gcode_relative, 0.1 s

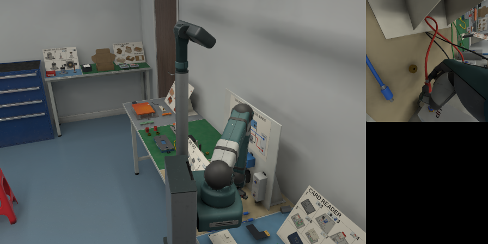R 317 361 902, 57 -11 -81, -27 91 -31, 3, tips 18 34 106, 18 58 108, 6 45 63. Base. Camera -225 -975 2063, 13 89 -44, 99 -15 0

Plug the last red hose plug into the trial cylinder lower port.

G91 G1 X0.3 Y0.6 Z1.5 A-1.0 B-0.7 C1.7 S0.0
